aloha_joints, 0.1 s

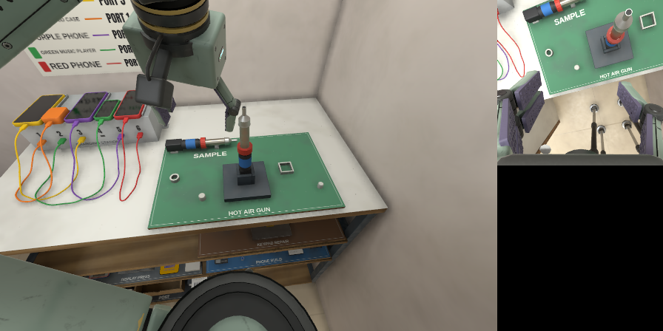R joints -79 113 35 122 55 110 136, 520 36 1109, 33 4 -94, -28 -95 -14, 90. Torso joints 571. Camera 234 -10 1299, 67 -8 -74, -12 -99 0
[-1.373, 1.978, 0.603, 2.122, 0.963, 1.919, 2.379, 0.75, 0.571]

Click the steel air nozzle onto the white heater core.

done
